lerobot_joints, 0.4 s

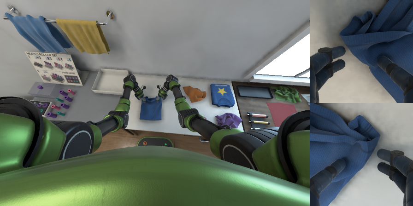R joints -13 23 57 42 -103 63, 520 -32 819, -9 10 -99, 65 -75 -13, 49, tips 0 -34 146, 12 32 147, -12 32 147. L joints 0 19 64 38 -114 55, 507 146 819, -9 -11 -99, -65 -75 14, 48, tips 0 33 145, 12 -32 146, -12 -32 146. Torso joints 713. Base. Head 3 66. Camera 95 4 1695, 40 2 -91, 5 -100 0
{"right_j1.pos": -12.7, "right_j2.pos": 23.4, "right_j3.pos": 57.3, "right_j4.pos": 42.1, "right_j5.pos": -103.5, "right_j6.pos": 63.3, "right_grip.pos": 39, "right_thumb_x.pos": 0.0, "right_thumb_y.pos": -33.6, "right_thumb_z.pos": 145.7, "right_index_x.pos": 11.5, "right_index_y.pos": 32.1, "right_index_z.pos": 146.9, "right_middle_x.pos": -11.5, "right_middle_y.pos": 32.4, "right_middle_z.pos": 146.8, "left_j1.pos": 0.2, "left_j2.pos": 18.5, "left_j3.pos": 64.4, "left_j4.pos": 37.7, "left_j5.pos": -113.6, "left_j6.pos": 54.9, "left_grip.pos": 38, "left_thumb_x.pos": 0.0, "left_thumb_y.pos": 33.2, "left_thumb_z.pos": 145.3, "left_index_x.pos": 11.5, "left_index_y.pos": -32.2, "left_index_z.pos": 146.4, "left_middle_x.pos": -11.5, "left_middle_y.pos": -32.4, "left_middle_z.pos": 146.3, "t1.pos": 712.6, "forward.pos": 0.0, "left.pos": 0.0, "turn_left.pos": 0.0, "pan.pos": 2.8, "tilt.pos": 65.9}

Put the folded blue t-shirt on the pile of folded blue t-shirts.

{"right_j1.pos": -11.6, "right_j2.pos": 27.7, "right_j3.pos": 47.1, "right_j4.pos": 41.5, "right_j5.pos": -100.8, "right_j6.pos": 58.0, "right_grip.pos": 39, "right_thumb_x.pos": 0.0, "right_thumb_y.pos": -34.0, "right_thumb_z.pos": 145.7, "right_index_x.pos": 11.5, "right_index_y.pos": 32.3, "right_index_z.pos": 146.9, "right_middle_x.pos": -11.5, "right_middle_y.pos": 32.2, "right_middle_z.pos": 146.8, "left_j1.pos": 0.8, "left_j2.pos": 22.5, "left_j3.pos": 55.3, "left_j4.pos": 36.1, "left_j5.pos": -110.9, "left_j6.pos": 50.3, "left_grip.pos": 39, "left_thumb_x.pos": 0.0, "left_thumb_y.pos": 32.9, "left_thumb_z.pos": 145.3, "left_index_x.pos": 11.5, "left_index_y.pos": -31.9, "left_index_z.pos": 146.4, "left_middle_x.pos": -11.5, "left_middle_y.pos": -33.1, "left_middle_z.pos": 146.3, "t1.pos": 712.7, "forward.pos": -0.1, "left.pos": 0.0, "turn_left.pos": 0.0, "pan.pos": 2.8, "tilt.pos": 65.9}
